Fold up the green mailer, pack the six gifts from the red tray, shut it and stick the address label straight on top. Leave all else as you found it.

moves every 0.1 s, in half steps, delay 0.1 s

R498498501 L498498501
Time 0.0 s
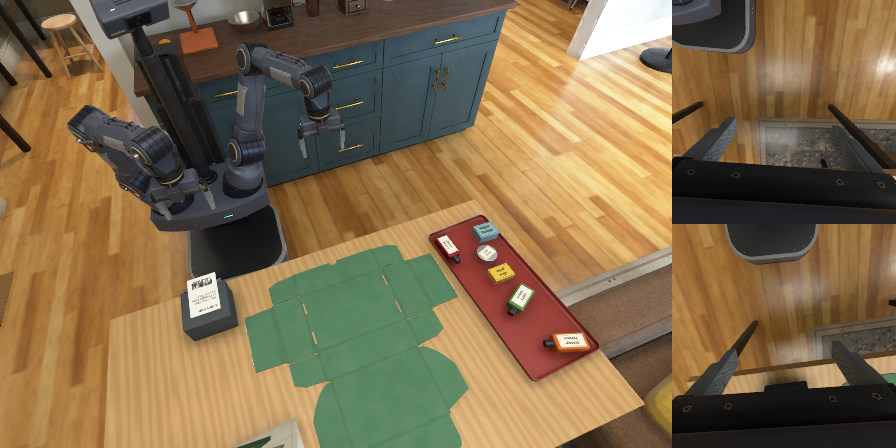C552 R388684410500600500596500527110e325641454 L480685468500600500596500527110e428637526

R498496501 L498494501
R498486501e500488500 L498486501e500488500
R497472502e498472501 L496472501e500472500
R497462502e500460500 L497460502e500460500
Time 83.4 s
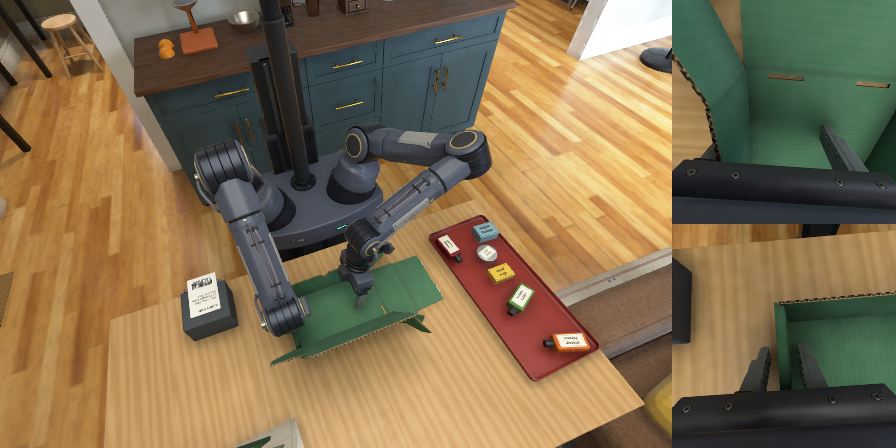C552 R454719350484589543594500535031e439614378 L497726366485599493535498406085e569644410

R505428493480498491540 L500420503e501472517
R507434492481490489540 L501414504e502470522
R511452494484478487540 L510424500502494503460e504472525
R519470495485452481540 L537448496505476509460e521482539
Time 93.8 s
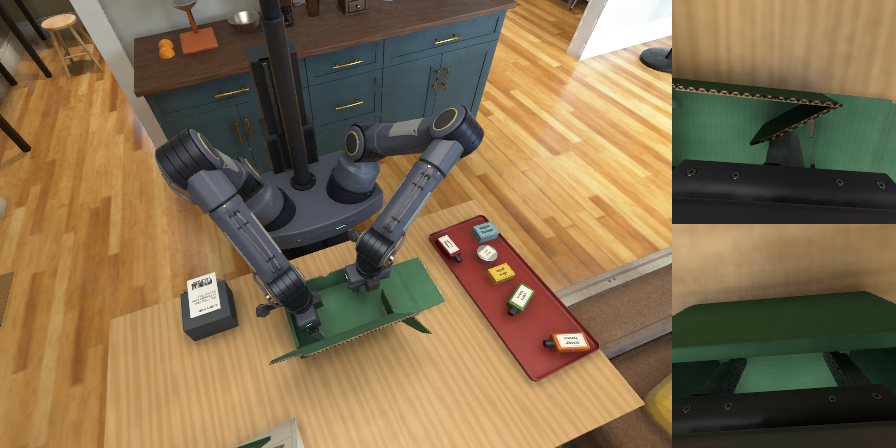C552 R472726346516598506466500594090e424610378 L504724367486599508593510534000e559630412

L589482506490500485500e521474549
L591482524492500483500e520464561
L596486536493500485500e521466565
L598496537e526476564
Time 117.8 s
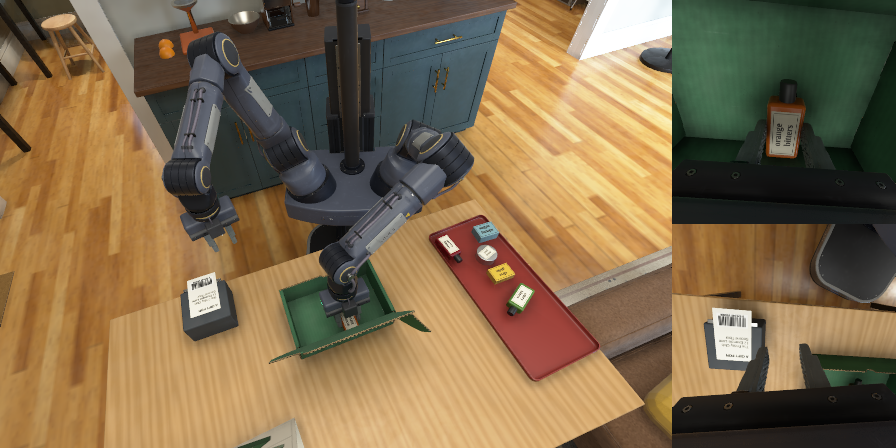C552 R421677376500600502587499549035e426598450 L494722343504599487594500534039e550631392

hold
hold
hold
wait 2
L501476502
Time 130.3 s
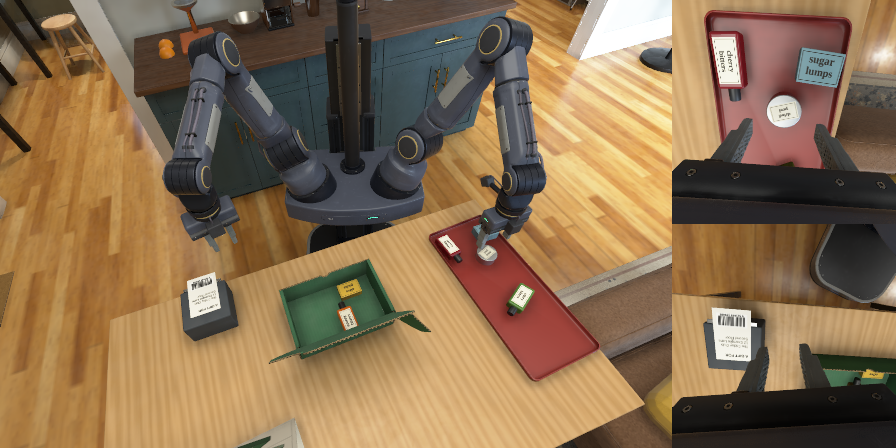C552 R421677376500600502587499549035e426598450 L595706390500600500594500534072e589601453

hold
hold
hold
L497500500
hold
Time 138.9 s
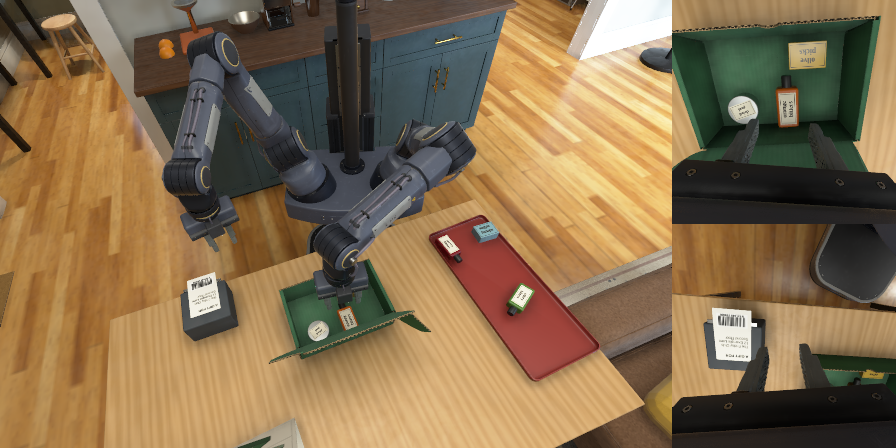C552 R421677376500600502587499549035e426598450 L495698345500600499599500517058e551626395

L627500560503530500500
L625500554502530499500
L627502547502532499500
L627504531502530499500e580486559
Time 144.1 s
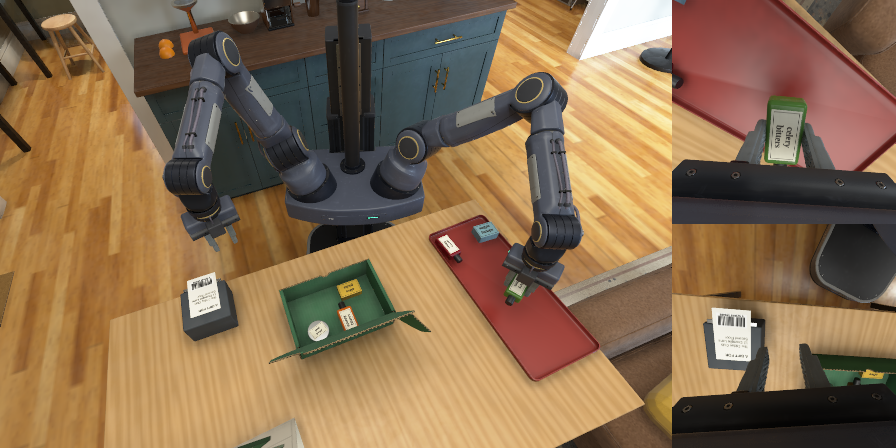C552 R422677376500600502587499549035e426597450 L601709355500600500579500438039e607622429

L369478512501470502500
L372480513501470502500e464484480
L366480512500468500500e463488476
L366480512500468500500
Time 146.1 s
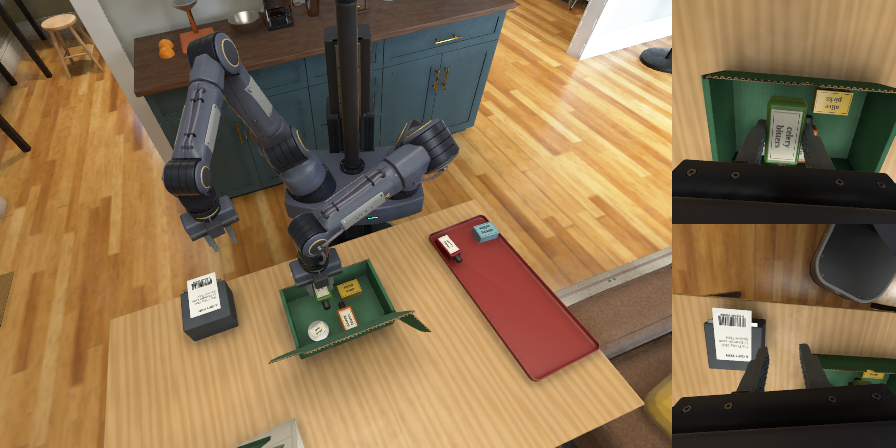C552 R421677376500600502587499549035e426598450 L478703356500600500594500534039e542626397

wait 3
L506498501
L507498502
hold
hold
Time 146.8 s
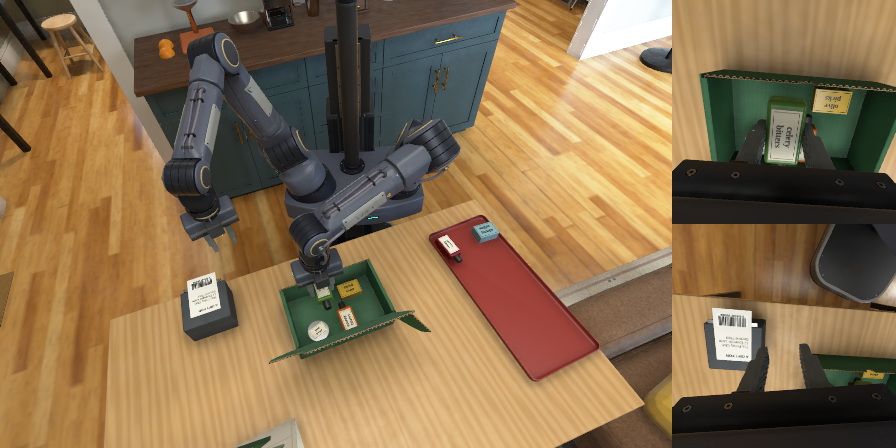C552 R421677376500600502587499549035e426598450 L479703356500600500594500533039e543625397

hold
L501518502
L501538502
L501560502
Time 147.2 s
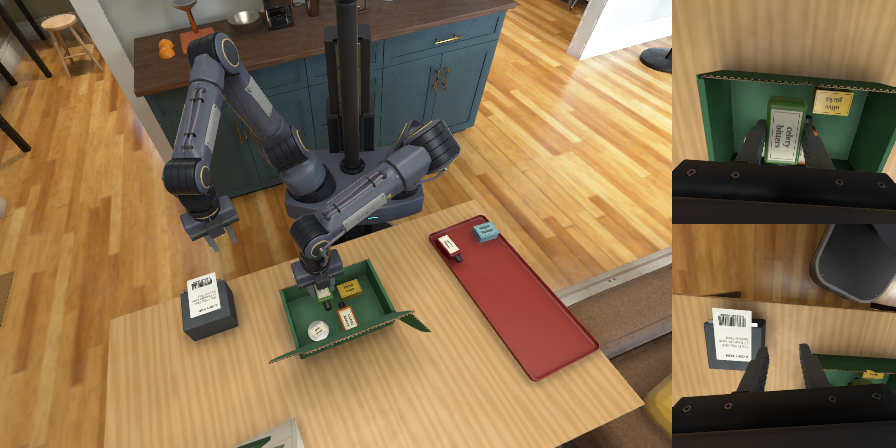C552 R421677376500600502587499549035e426598450 L479706356500600500594500533039e543626396

L500568503
L501568504
L502556503
L503538500e499522486
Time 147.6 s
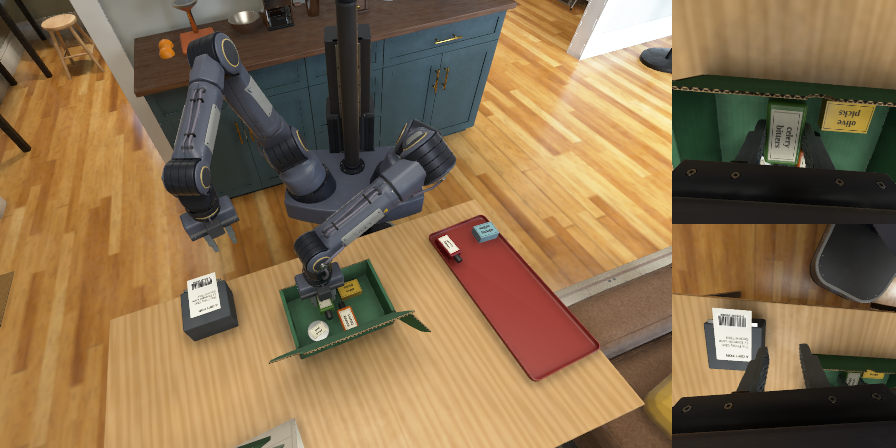C552 R421677376500600502587499549035e426598450 L478718356500600500594500533039e541631393

L501526502500500500510
L501514502500500500509
hold
hold
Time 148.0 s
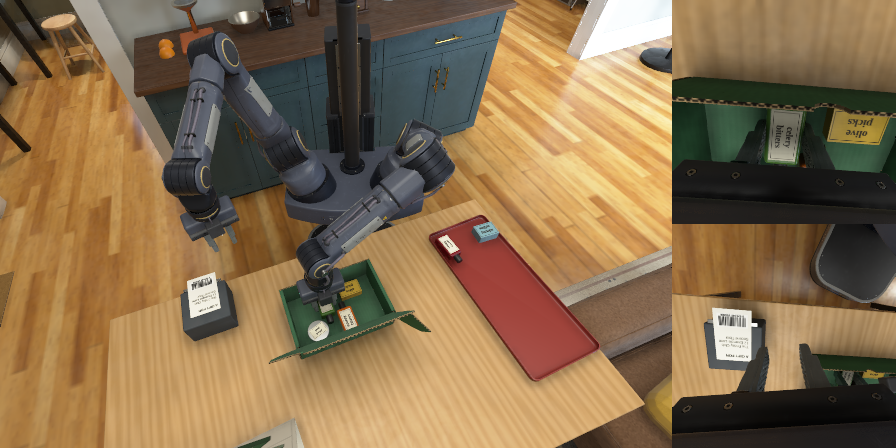C552 R421677376500600502587499549035e426598450 L479725356500600500594500533045e541634391

hold
hold
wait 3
L501478502
L501454502
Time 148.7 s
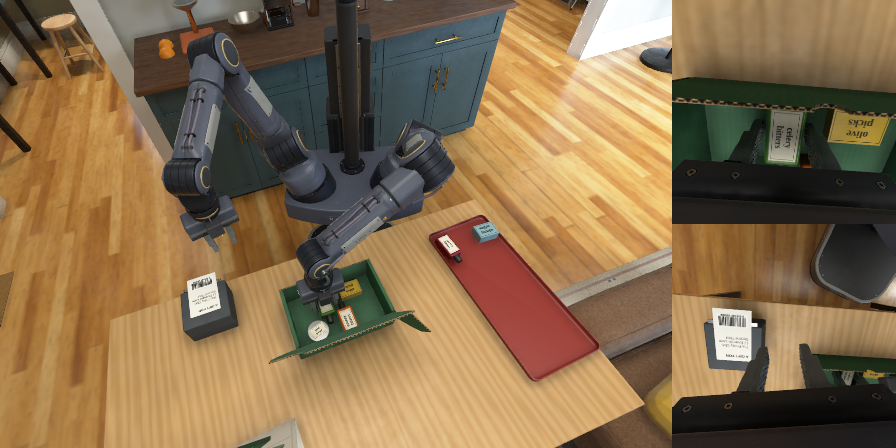C552 R421677376500600502587499549035e426598450 L479725356500600500594500533048e541634391

L501428502
L503412500
L507408505
L515416509500500500509e521470519
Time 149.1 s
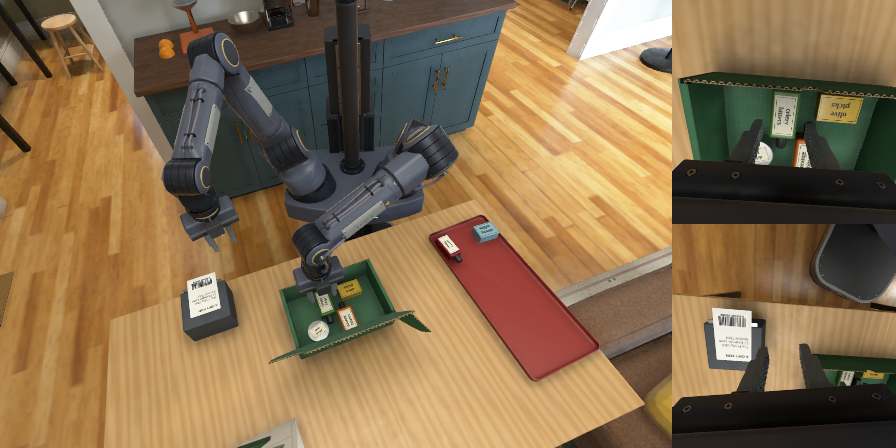C552 R421677376500600502587499549035e426598450 L479709356500600500594500533048e542628395

L542440520
L576468534500498500500
L601486547
L612494554500498500500
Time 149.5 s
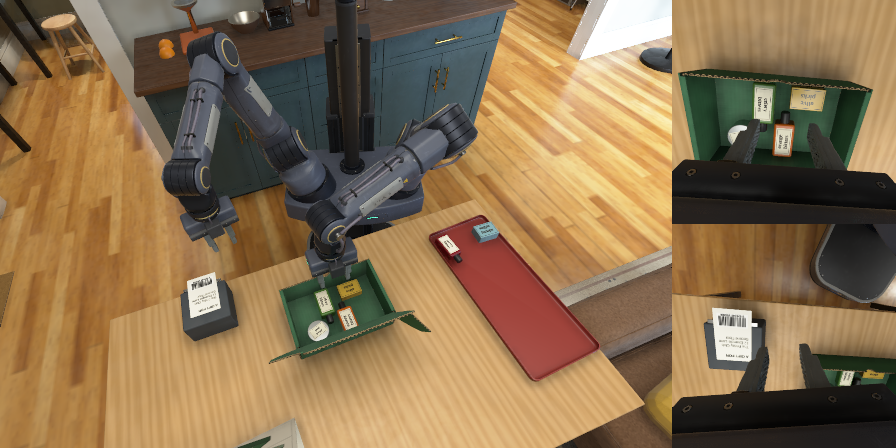C552 R421677376500600502587499549035e426598450 L490698361500600499594501534057e551620401

L616498556502498499500e590462559
L615500554502498499500e585468565
L618504555502498499500e579468573
L615504554
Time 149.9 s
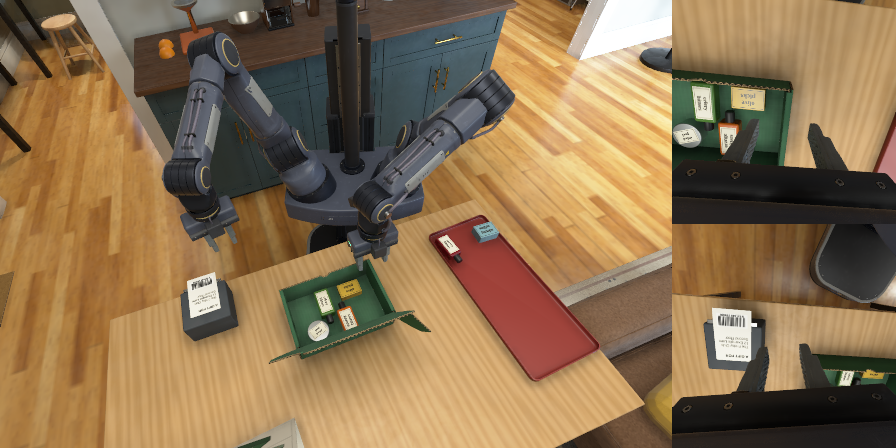C552 R421677376500600502587499549035e426598450 L514698372500600499594500535057e571611414

L618508555500498500500
L615514554501496502500
L612516554
L612516554502498499500
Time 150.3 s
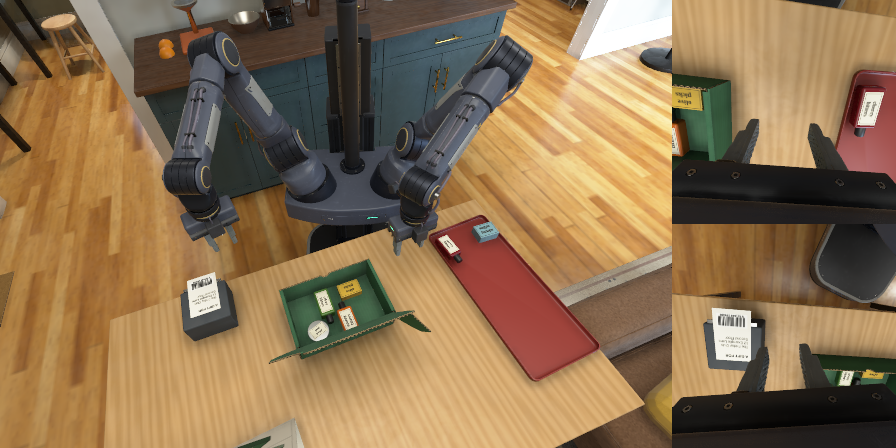C552 R421677376500600502587499549035e426598450 L536700382499600499593501537057e583604433

L615518554
L611518552
L591514543502498499500
L566508532
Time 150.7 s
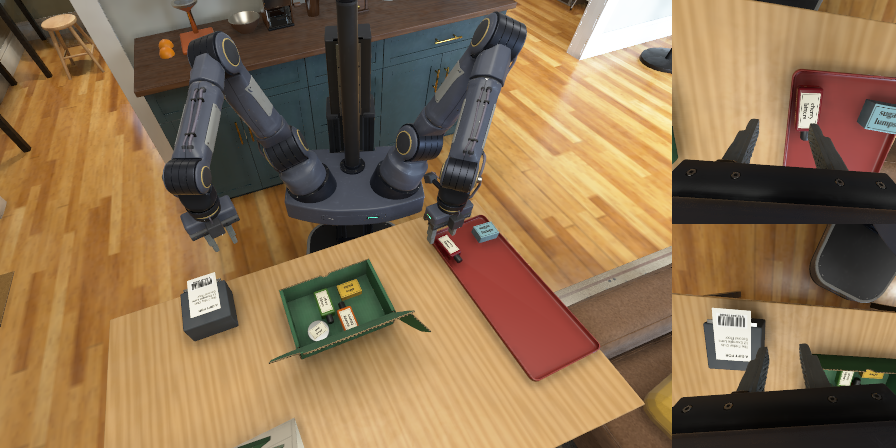C552 R421677376500600502587499549035e426598450 L563704395499600500593501538057e585599453

L535504518
L512500508
hold
hold
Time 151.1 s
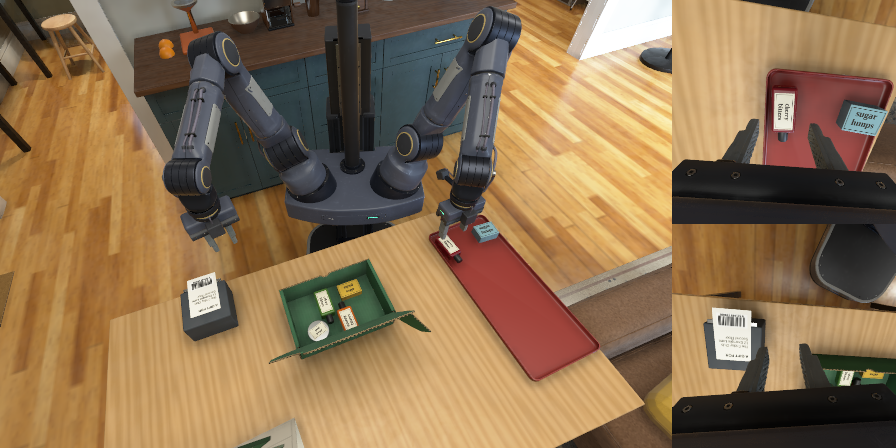C552 R421677376500600502587499549035e426598450 L569705398500600500592500538057e584598458

hold
hold
L498500501
hold
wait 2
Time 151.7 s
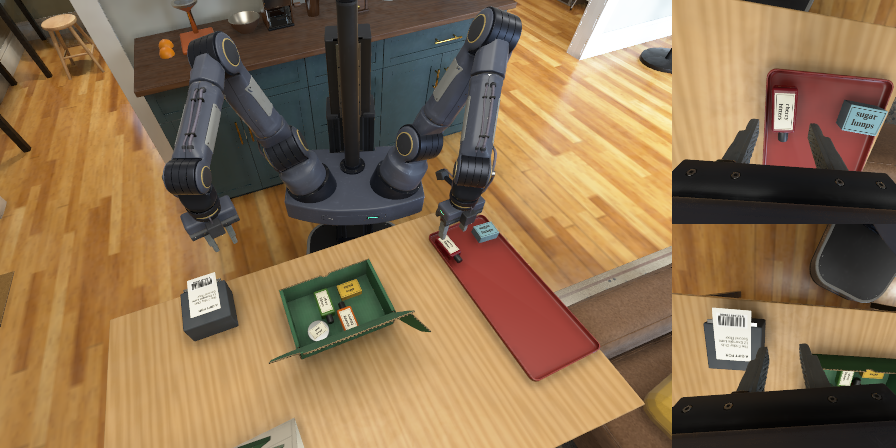C552 R421677376500600502587499549035e426598450 L569706398500600500592500538057e584598458

L498516501498498501500
L500534500498496501500
L501550502500496500500
L501556502500496500500
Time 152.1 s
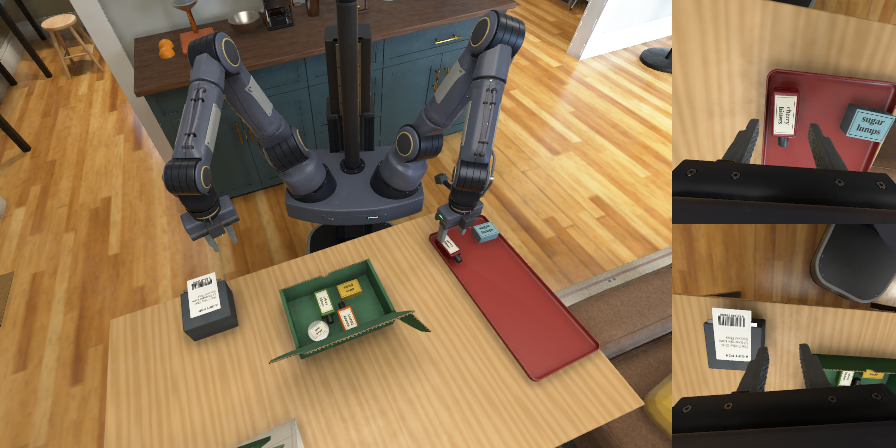C552 R421677376500600502587499549035e426598450 L569711398500600500592500540057e585599455

L498556501
L500548500499498498477
L500526500
L500508503
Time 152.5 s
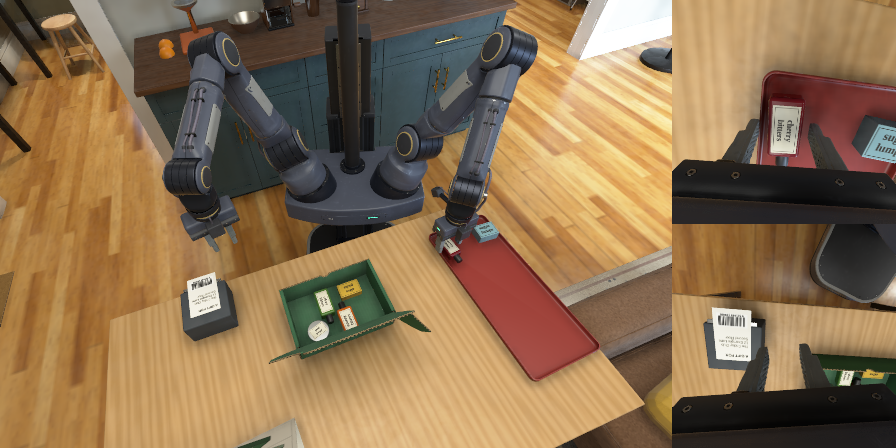C552 R421677376500600502587499549035e426598450 L569722398500600500591500542056e589603444

hold
hold
L501500502
L501500502500500500493
L501500502500500500504
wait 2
L501476502
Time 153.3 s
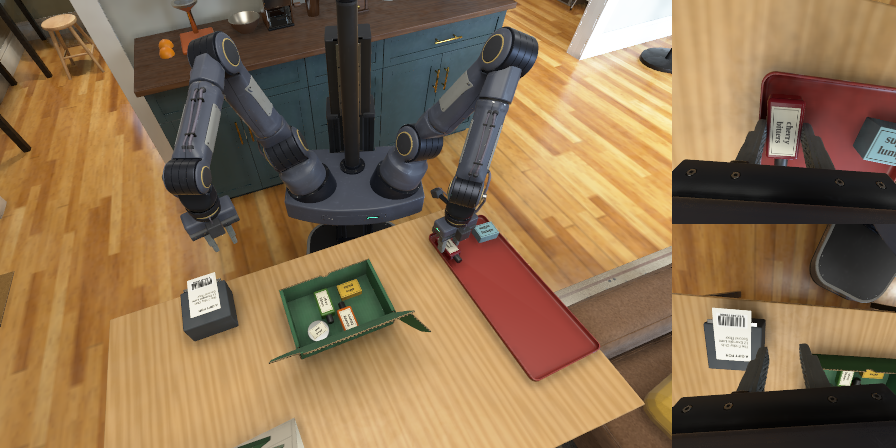C552 R421677376500600502587499549035e426598450 L569722398500600500591500542039e589603443

L497452500
L483434491
L464430477500502500500
L435442454
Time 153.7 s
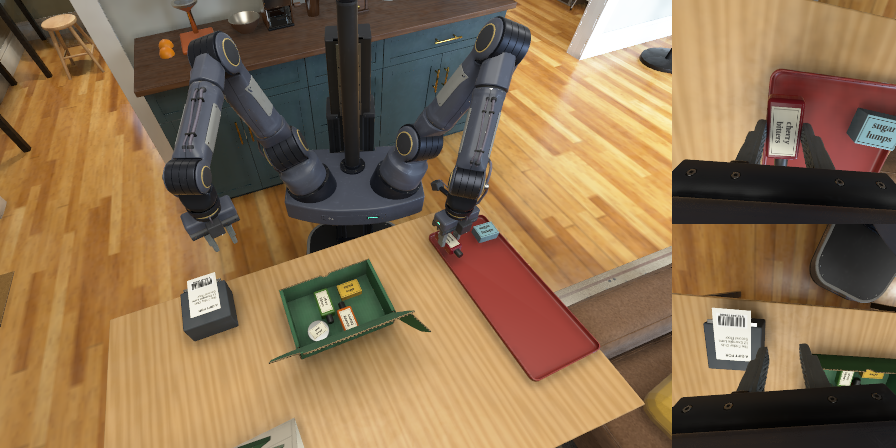C552 R421677376500600502587499549035e426598450 L567712396500600500591500542039e587601450

L409462434500504500500e508518433
L393470424500506500500e504528405
L392472425
L390470426498504501500
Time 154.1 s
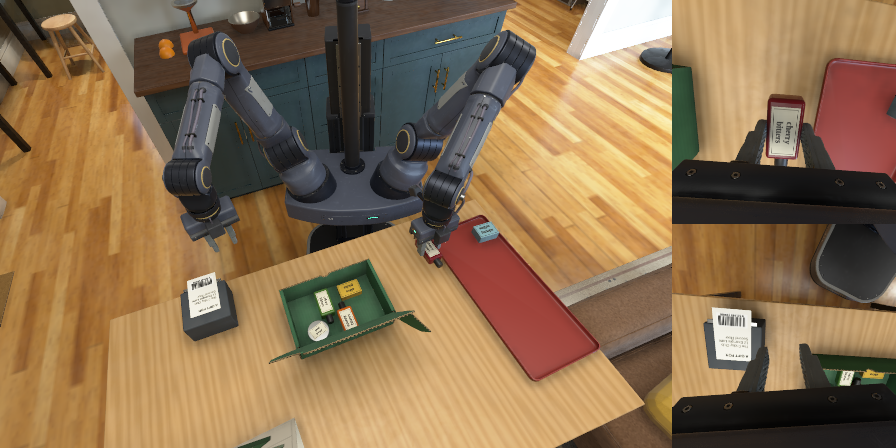C552 R421677375500600502587499549035e426598450 L547703382501600500592499539039e586603439

L389472425498504501500
L392480425498504501500
L392486422498506501500
L393494424
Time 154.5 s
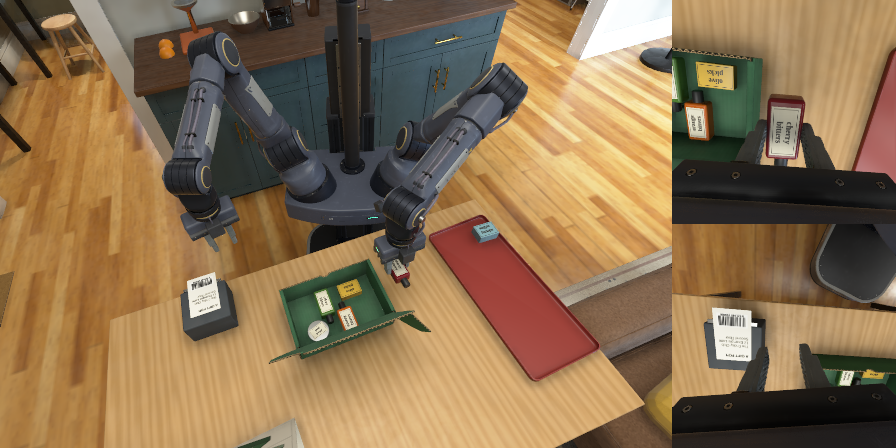C552 R421677376500600502587499549035e426598450 L524698365500600500593500536039e578610418

L401504431498504501500
L435520457e452540446
L472530481
L496520495
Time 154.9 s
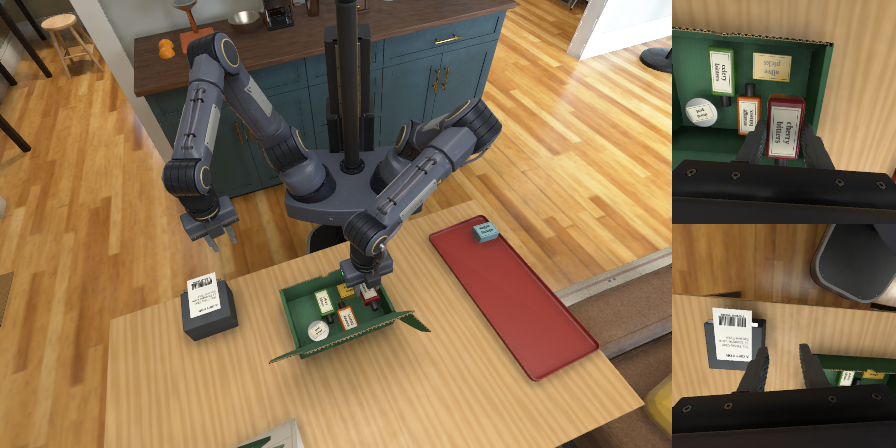C552 R421677375500600502587499549035e426598450 L506701353500600500594500534039e563619403

hold
L501500502
hold
hold
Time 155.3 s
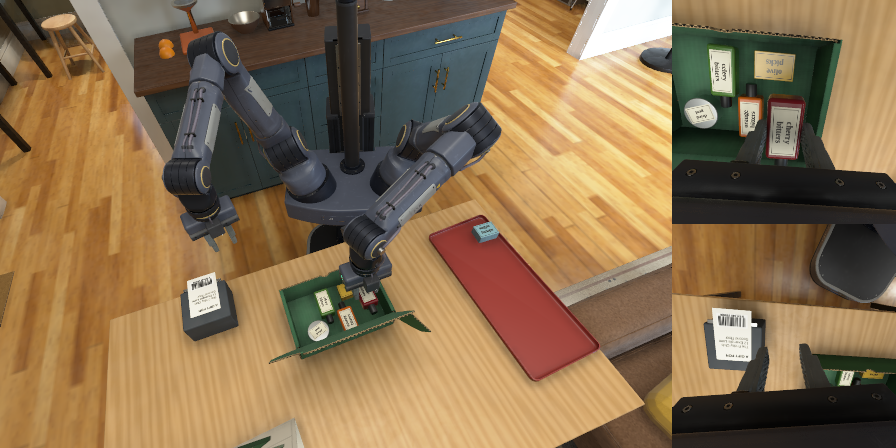C552 R421677376500600502587499549035e426598450 L506703353500600500594500534039e563620401

hold
L501514502
L501534502
L501554502
L503560500
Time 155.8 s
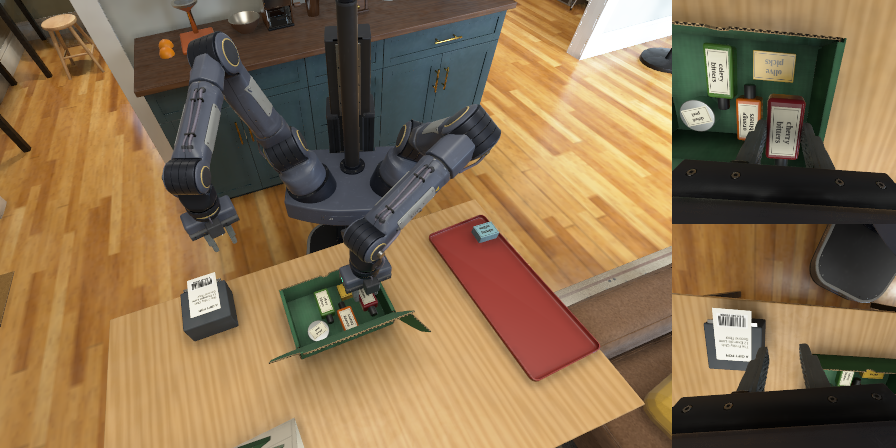C552 R421677376500600502587499549035e426598450 L506707353500600500594500534039e563622400

L503558500
L501548502
L500536503
L501524502500500500510
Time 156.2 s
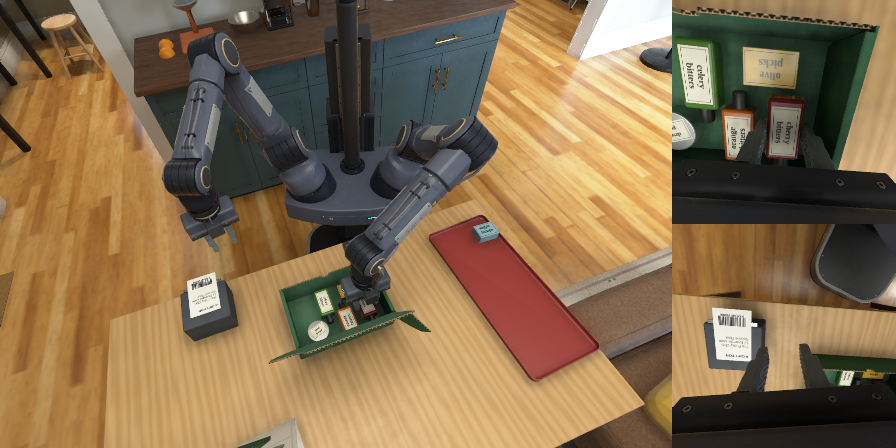C552 R421677376500600502587499549035e426598450 L506719352500600500594500534039e561626396

L501514502500500500508
hold
L501500502
hold
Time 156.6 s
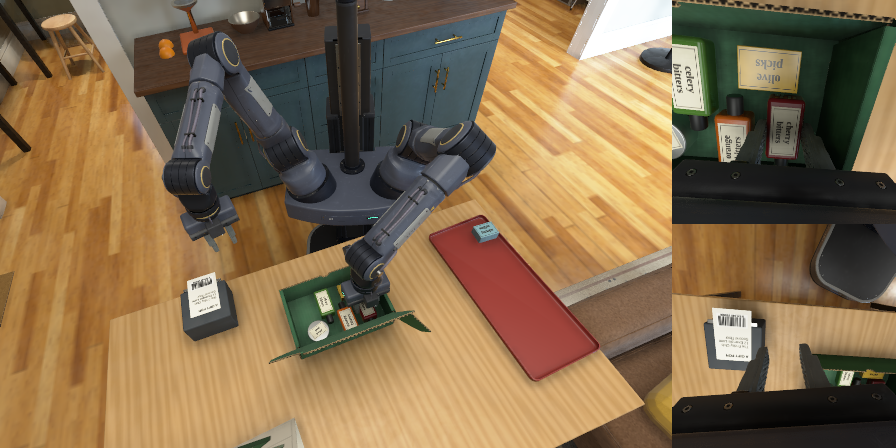C552 R421677376500600502587499549035e426598450 L506723352500600500594500534039e561627395

hold
hold
hold
L501476502
L501452502e510486513
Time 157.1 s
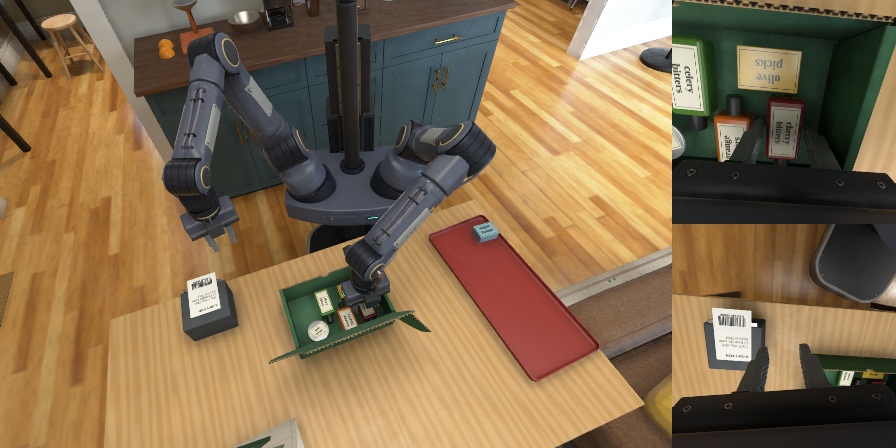C552 R421677376500600502587499549035e426598450 L506722353500600500594500534047e561627395

L501426502e512478518
L502412503500500500516e510472525
L510410510500496500500e512466531
L527422517500488500500
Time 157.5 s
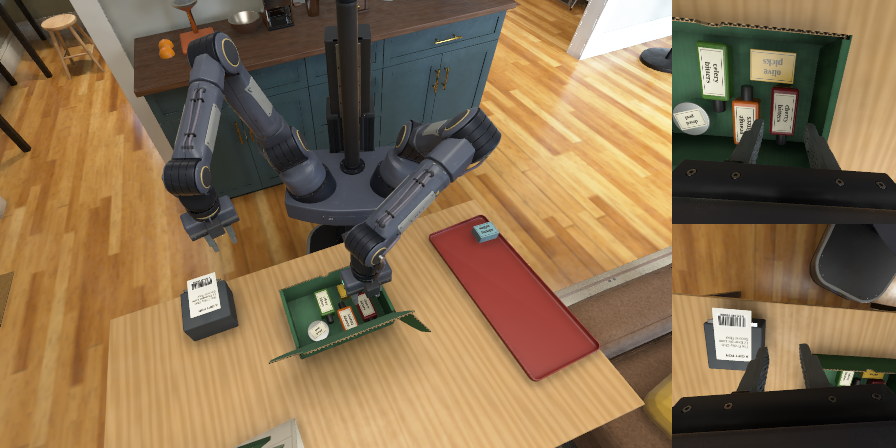C552 R421677376500600502587499549035e426598450 L506706353500600500594500534047e563622399

L559454535500472500500
L591482556500460500500
L608498568500450500500
L609502569500448500500
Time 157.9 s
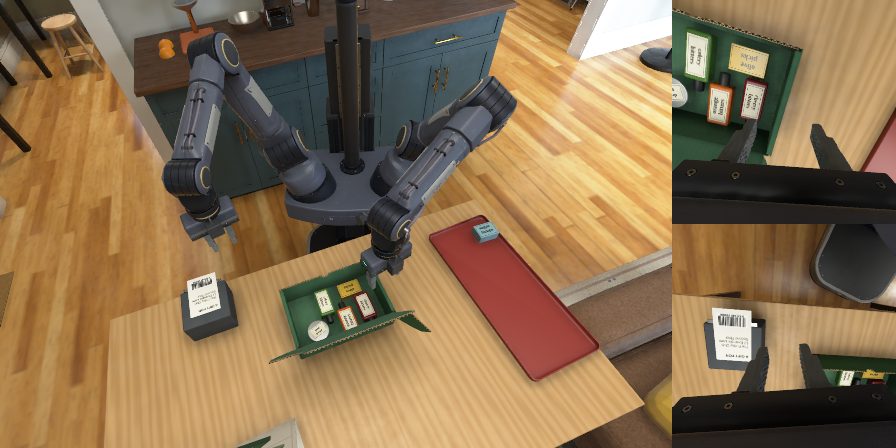C552 R421677376500600502587499549035e426598450 L521698362500600499584501555063e571613411

L612506569502448499500
L615508570503448500500
L612510569501448502500
L609512569500448500500
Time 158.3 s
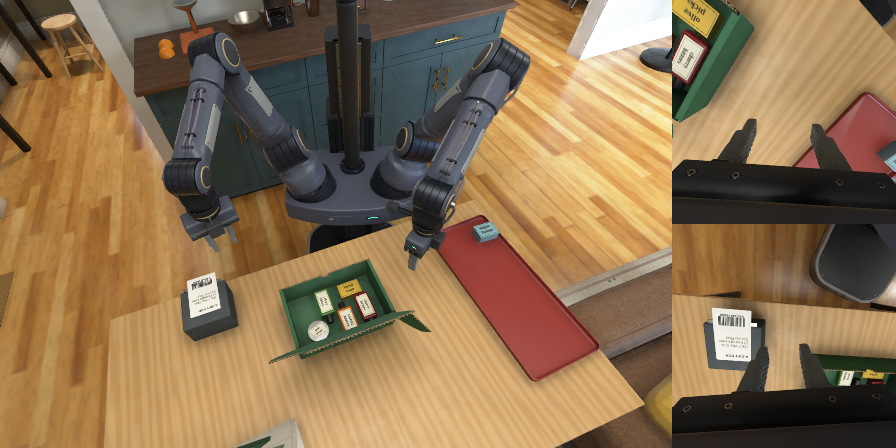C552 R421677376500600502587499549035e426598450 L545700376500600500556501583063e581604432

L609512569502448499500
L612510569502448499500
L612510569500448500500
L612510569500448500500
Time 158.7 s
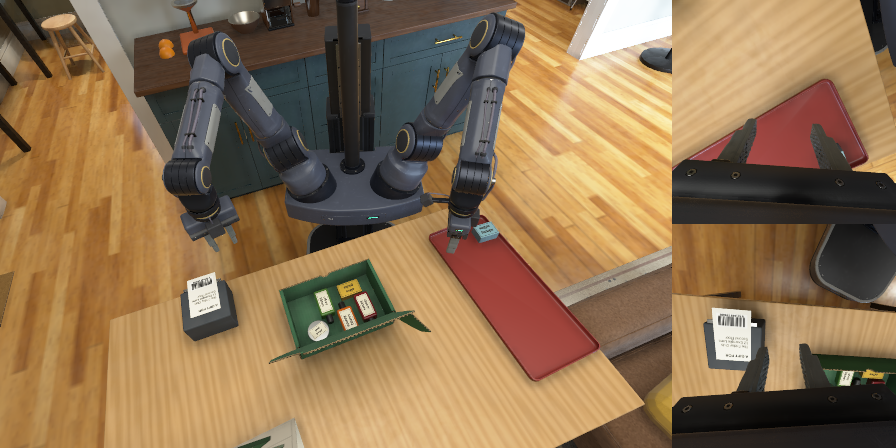C552 R421677376500600502587499549035e426598450 L569702391500600500520500598063e584599452

L610510568502448499500
L609510569502450499500
L593508559502458499500
L568506543500470500500
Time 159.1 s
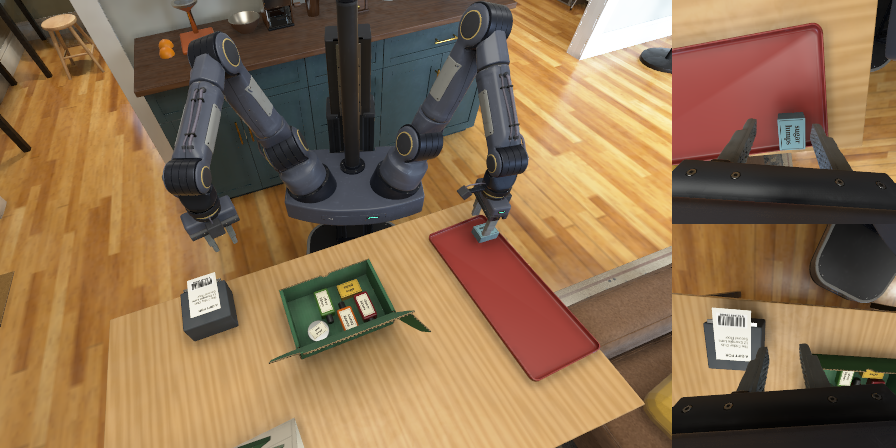C552 R421677376500600502587499549035e426598450 L592705405499600500482500598063e580597465

L539504523499482498500
hold
hold
L498498501
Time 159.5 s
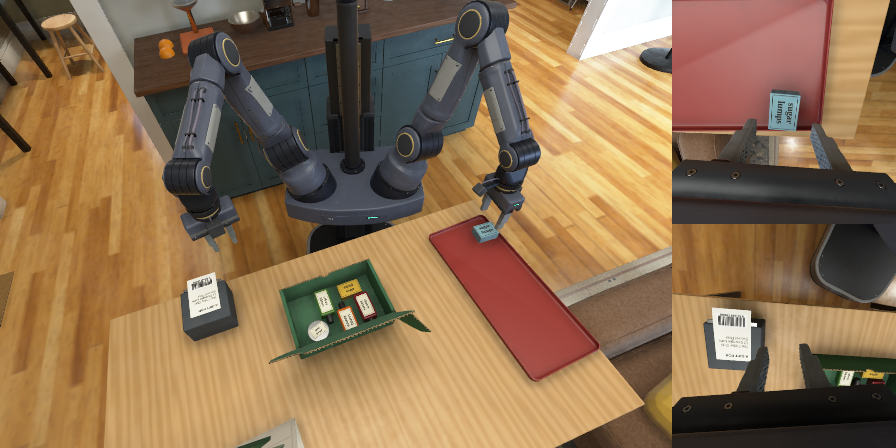C552 R421677376500600502587499549035e426598450 L599706409500600499471501596063e579597467

L500500503
L501512502
L501528502
L501542502
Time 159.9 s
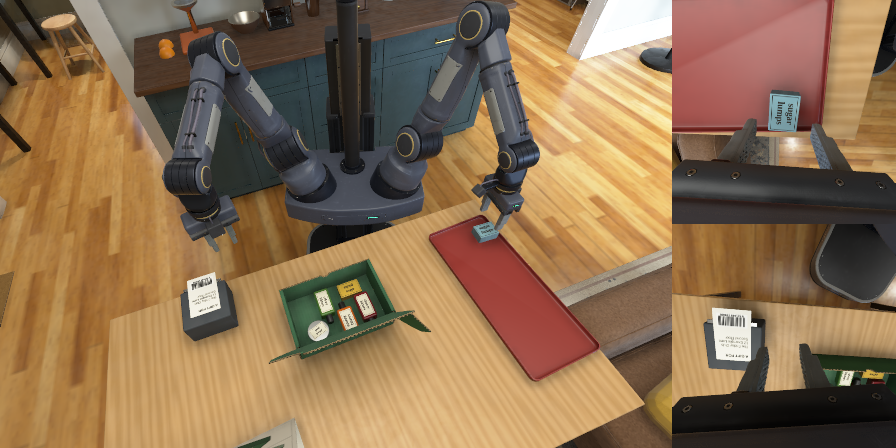C552 R421677376500600502587499549035e426598450 L599707409500600499472501596063e579597466

L500550503
L498548501500500500500
L500544500
L501542502
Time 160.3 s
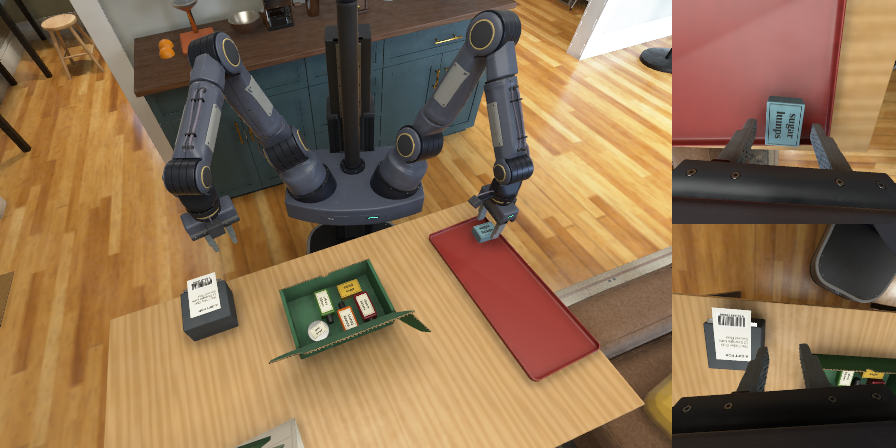C552 R421677376500600502587499549035e426598450 L599718409500600500472500596063e584599458

L500538503500500500476
L500522503
L498508501
hold
